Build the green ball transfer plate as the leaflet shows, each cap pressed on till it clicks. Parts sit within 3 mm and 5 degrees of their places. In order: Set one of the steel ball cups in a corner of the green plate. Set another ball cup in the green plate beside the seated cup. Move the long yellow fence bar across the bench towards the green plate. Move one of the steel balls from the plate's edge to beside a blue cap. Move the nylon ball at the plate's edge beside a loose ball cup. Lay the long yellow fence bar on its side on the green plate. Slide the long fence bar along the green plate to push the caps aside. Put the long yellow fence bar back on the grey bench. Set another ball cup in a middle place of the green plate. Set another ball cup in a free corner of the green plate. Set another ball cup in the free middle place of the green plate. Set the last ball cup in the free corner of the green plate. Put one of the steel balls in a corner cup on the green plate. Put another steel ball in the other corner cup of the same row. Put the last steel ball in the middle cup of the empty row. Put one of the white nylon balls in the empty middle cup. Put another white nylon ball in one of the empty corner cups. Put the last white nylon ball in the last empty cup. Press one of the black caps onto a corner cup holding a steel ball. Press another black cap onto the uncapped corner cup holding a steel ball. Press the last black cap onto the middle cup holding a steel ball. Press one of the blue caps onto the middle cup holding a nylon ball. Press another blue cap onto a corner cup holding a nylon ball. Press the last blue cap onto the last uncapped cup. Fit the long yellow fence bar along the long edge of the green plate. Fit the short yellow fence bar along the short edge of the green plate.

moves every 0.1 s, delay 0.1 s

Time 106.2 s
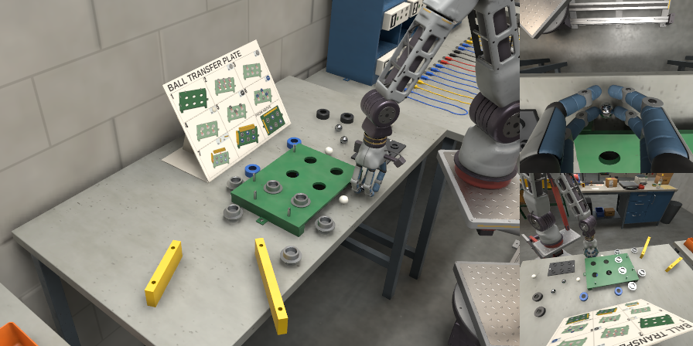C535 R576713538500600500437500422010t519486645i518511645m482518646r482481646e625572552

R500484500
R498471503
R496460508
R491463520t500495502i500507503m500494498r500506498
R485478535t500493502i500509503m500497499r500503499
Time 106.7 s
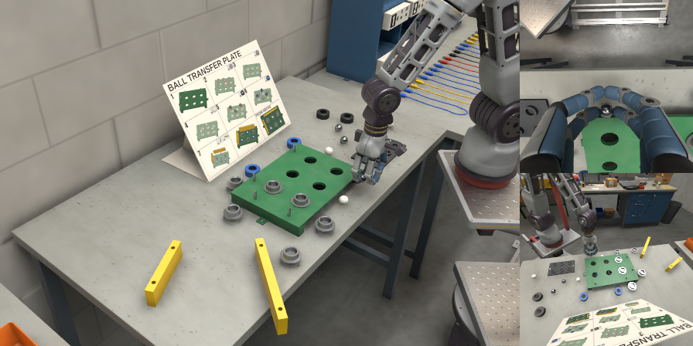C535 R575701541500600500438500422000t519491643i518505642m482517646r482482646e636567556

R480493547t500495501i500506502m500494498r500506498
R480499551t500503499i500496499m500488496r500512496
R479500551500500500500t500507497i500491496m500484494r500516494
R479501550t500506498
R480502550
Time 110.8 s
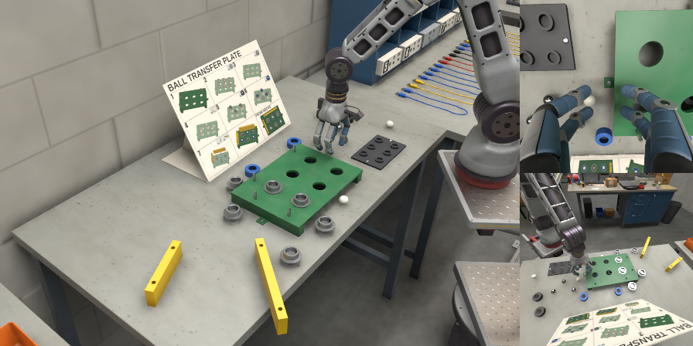C535 R555702572500600501437501422042t519471647i518529647m482529647r482471647e621573566

R509499447
R509500447
R509500447
R508500446
R508501447
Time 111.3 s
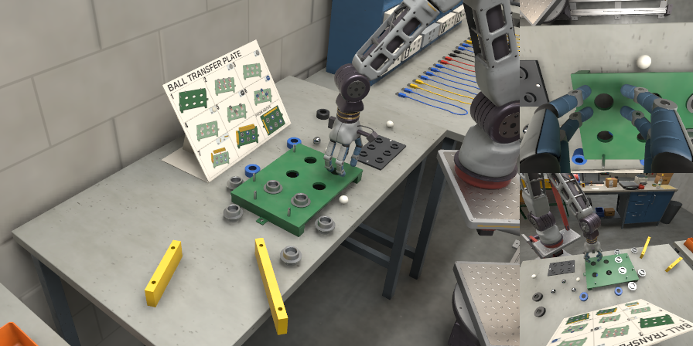C535 R559701544500600501437500422042t519471647i518529647m482529647r482471647e624572556

R508503449
R507509459
R504517475
R502517489
R501509496
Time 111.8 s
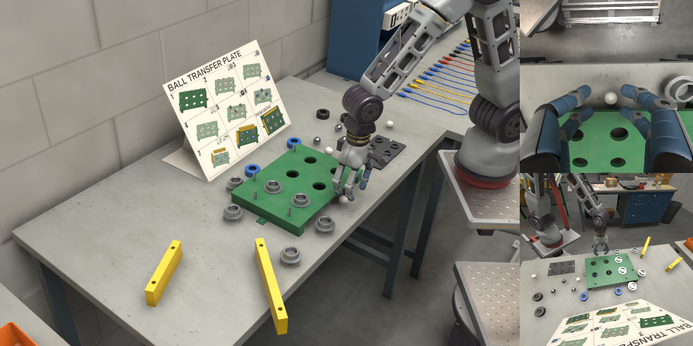C535 R562707527500600500437500422042t519471647i518529647m482529647r482471647e621574547

R500502499
R500500501500501500500
R500500501
R500500500
hold
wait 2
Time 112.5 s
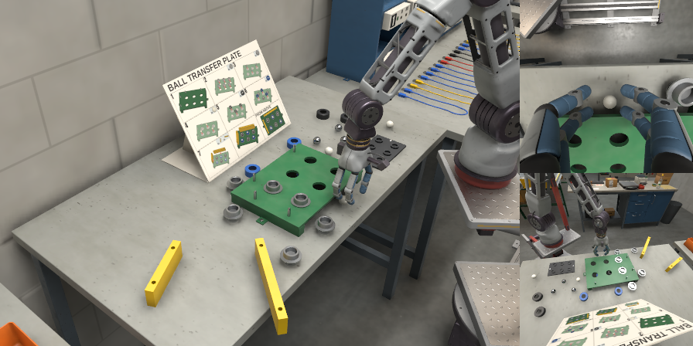C535 R562707526500600500437500422042t519471647i518529647m482529647r482471647e621574547

R498503497t500504500i500497500m500496500r500503500
R497506495500499500500t500506500i500495500m500495500r500505500
R497510496t500505500m500495500
R499512498t500504499i500495499m500495499r500505499
R500512499t500501500i500499500m500499500r500501500
R501509500m500499500r500501500
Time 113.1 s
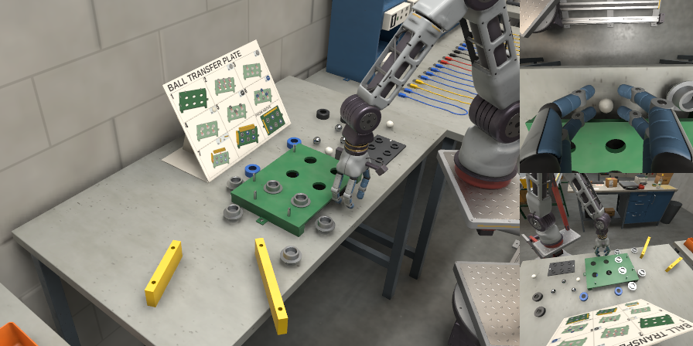C535 R561712525500600500438500422030t519477646i518523646m482523646r482476646e617577545

R500506501
hold
hold
hold
Rt500504500i500497500m500497500r500503500
Rt500505500i500495500m500495500r500504500
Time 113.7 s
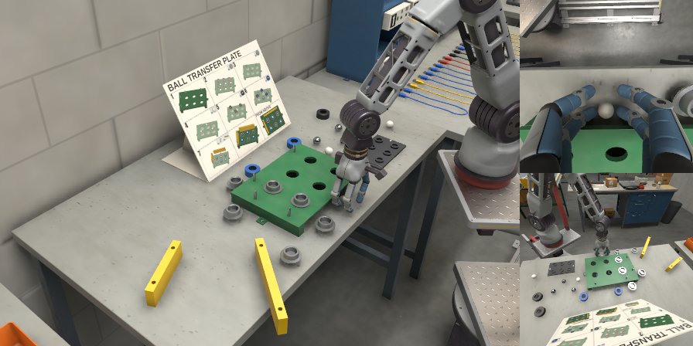C535 R561714525500600500438500422031t519477647i518524646m482523646r482477646e616577545

Rt500506500r500504500
Rt500505500i500495500m500495500r500504500
Ri500496500m500496500r500505500
Rt500502499i500497499m500496499r500504499
Rt500505498i500493497m500491497r500509497
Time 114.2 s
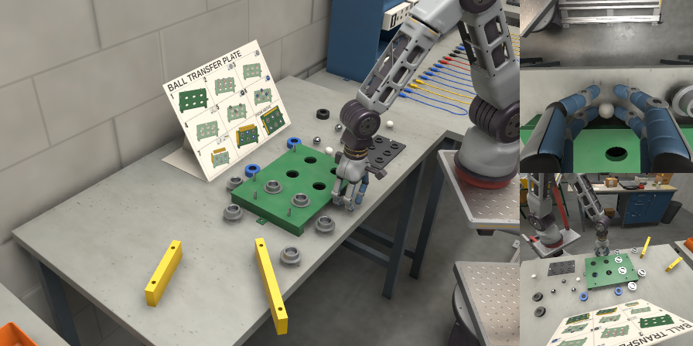C535 R561714525500600500438500422017t519484647i518517646m482519647r482481647e616577545

Rt499500500i500499500m500496499r500504499
Rt500499501i500500501r500504500
Rm500496500r500505500
Rm500495500
Rm500494499r500507499
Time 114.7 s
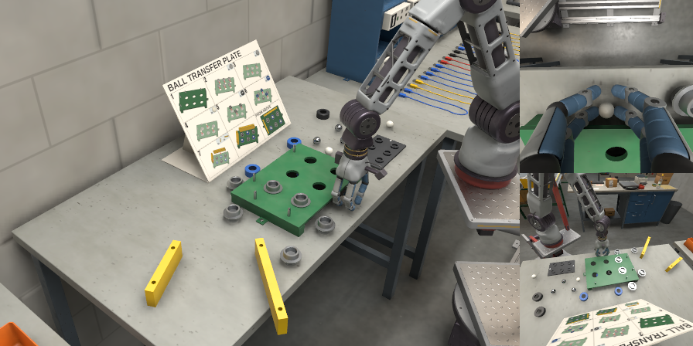C535 R561713525500600500438500422015t518485647i518516646m482519647r482481647e616577545

R500495499
R500484499m500493498r500507498
R498471499m500492498r500508498
R496459498r500508497
R487459493m500491497r500509497
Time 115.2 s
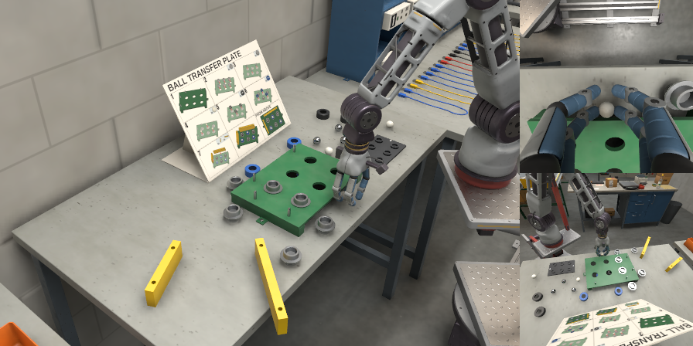C535 R561705525500600500438500422015t519485647i518516646m482518648r482482648e623574547

R474467486
R462482480m500490496r500510496
R456492477
R453500475m500489496r500511496
R452501474
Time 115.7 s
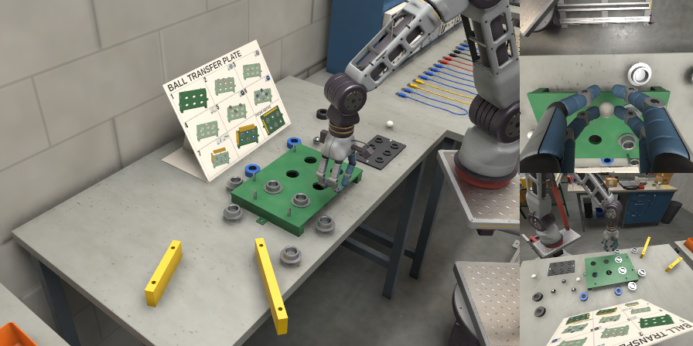C535 R544693516501600500437501422015t519485647i518516646m482518647r482482647e615578543

R452502474m500488496
R452503475r500512496
R452505475m500487495
R453508475r500513495
R454513475
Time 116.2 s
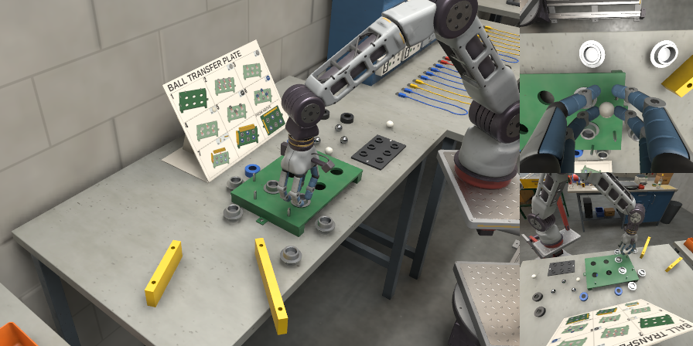C535 R520695503501600500437501422015t519485647i518516646m482518647r482482647e596594534

R455518476m500486495r500514495
R460524479
R468530483
R479532488m500485494r500515494
R488530494
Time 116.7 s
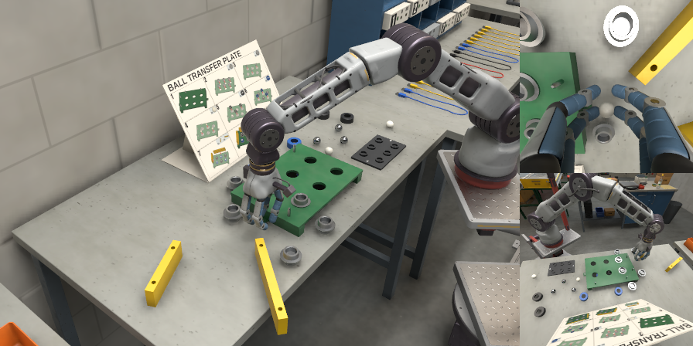C535 R500706493501600500437501422015t519485647i518516646m482518647r482482647e581617527

R495521498m500484494
R498511499r500516494
Rm500483494
Rr500517494
hold
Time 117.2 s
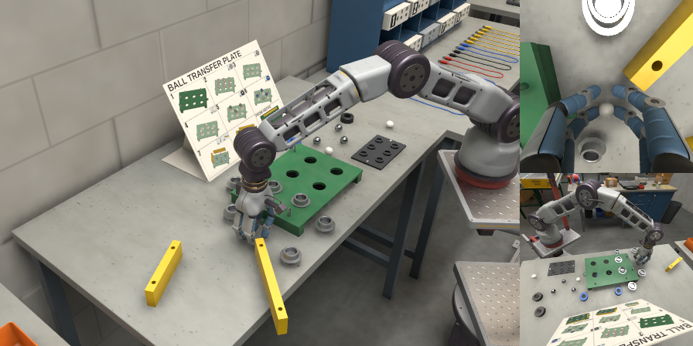C535 R498713492500600500437500422015t519485647i518516646m482518647r482482647e580620526

Rm500483493r500518493
Rm500482493
Rr500519493
hold
Rm500481493
Rr500520493
Rt500496500i500503500m500485494r500517493
R500501501t500493500i500507500m500489494r500513494
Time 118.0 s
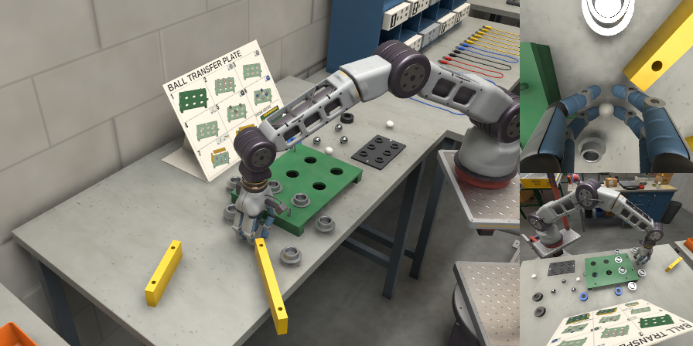C535 R498713492500600500437500422015t519485647i518516646m482517647r482482647e580620526

Rt500490500i500510500m500493495r500508494
Rt500489500i500512500m500499496r500503495
Rt500489500i500512500m500504497r500497497
Rt500489500i500512500m500510499r500490499
Rt500489500i500512500m500516500r500483501
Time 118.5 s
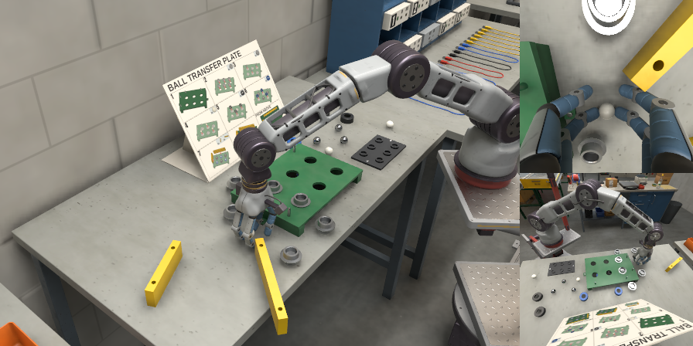C535 R498714492500600500437500422044t519470647i518530647m482521644r482481643e580620526

Rt500491499i500509500m500517502r500482502
Rt500495500m500513503r500486503
Rm500508502r500492502
hold
hold
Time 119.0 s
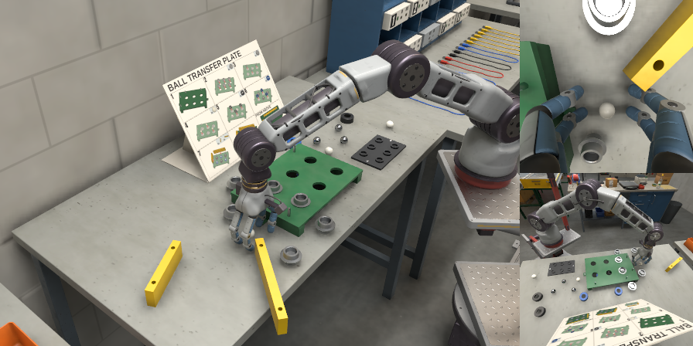C535 R498713492500600500437500422064t519460647i518540647m482540646r482461646e580620526

Rr500499500
hold
R499500500
hold
R499499501
hold
R499494501
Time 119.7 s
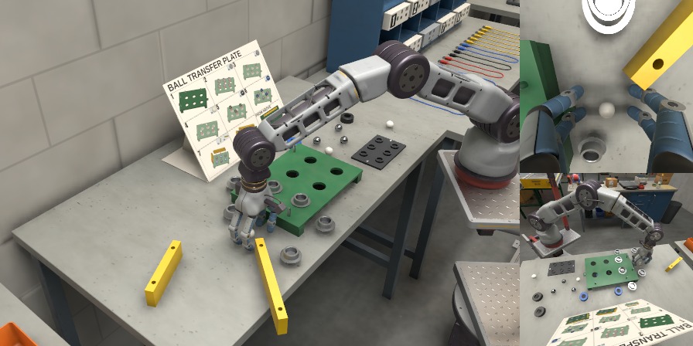C535 R497713492500600500437500422064t519460647i518540647m482540646r482460646e579620526

R499485501
R499473498499504501500
R502464491498510502500
R507464478497514503500
R513472462496516504500
